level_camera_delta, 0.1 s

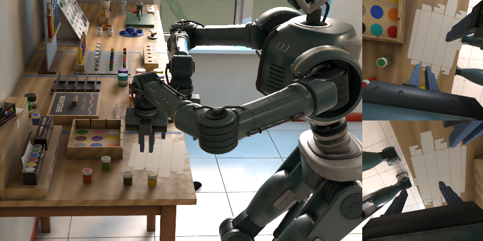R 22 709 1528, 0 100 -1, -100 0 1, 80. L -68 710 1440, 0 97 24, 100 1 -2, 13. Base. Camera 780, 2 40 92, 100 -4 0

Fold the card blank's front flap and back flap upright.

R500502500500500500500 L499502500500500500500 B500500500
